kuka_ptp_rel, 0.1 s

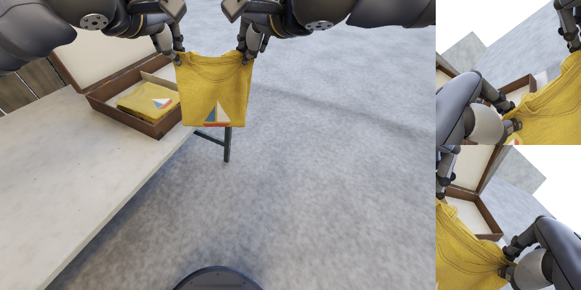R joints 137 36 -114 114 68 -53 79, 559 -60 307, 37 14 -92, 89 22 40, 4, tips 13 36 124, 22 54 127, 8 55 128, -13 47 122, -28 49 109. L joints 103 43 -73 116 60 -76 61, 557 91 307, 37 -14 -92, -89 23 -39, 2, tips 19 -35 125, 22 -53 126, 7 -52 126, -12 -48 122, -28 -49 109. Torso joints 556. Base. Head 0 49. Camera 129 0 485, 66 0 -75, 0 -100 0

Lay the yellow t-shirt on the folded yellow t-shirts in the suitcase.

R: GRIP(0.0)
L: GRIP(0.0)
SET_base({forward 0.0, left 0.0, turn_left -3.01})
